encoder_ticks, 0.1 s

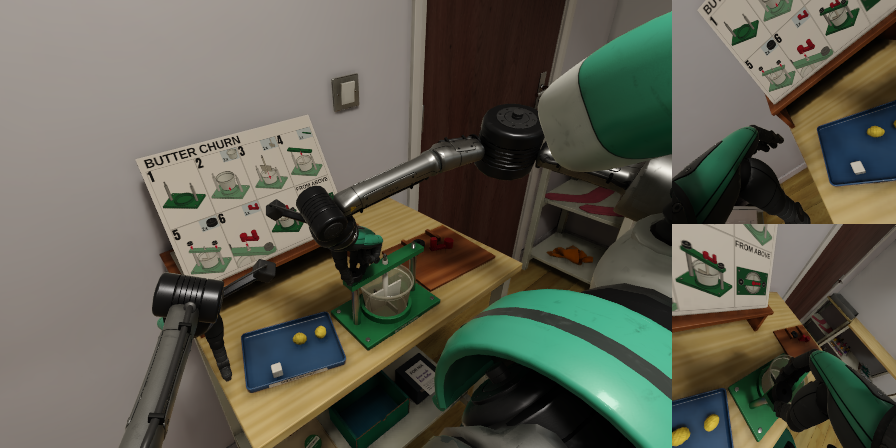R joints 110 -9 -100 74 -97 113 -36, 468 83 146, 1 0 -100, 42 -91 0, 22, tips 12 32 123, 24 68 125, 5 70 125, -10 43 56, -22 42 50. L joints 41 87 -33 119 67 -60 36, 491 357 125, 0 0 -100, -100 -1 0, 96, tips 15 12 123, 21 -106 124, 4 -106 125, -13 -107 122, -28 -104 102. Torso joints 228. Base. Camera 16 407 601, 71 -47 -52, -59 -80 -8
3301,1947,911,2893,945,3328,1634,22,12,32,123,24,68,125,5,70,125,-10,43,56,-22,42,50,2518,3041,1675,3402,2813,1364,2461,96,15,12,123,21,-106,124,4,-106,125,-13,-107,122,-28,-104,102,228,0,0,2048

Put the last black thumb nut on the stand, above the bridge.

3297,1909,902,2807,998,3359,1710,7,21,70,104,21,48,118,5,50,117,-10,43,55,-21,41,51,2516,3042,1674,3402,2813,1366,2461,96,15,12,123,21,-106,124,4,-106,125,-13,-107,122,-28,-104,102,228,0,0,2048
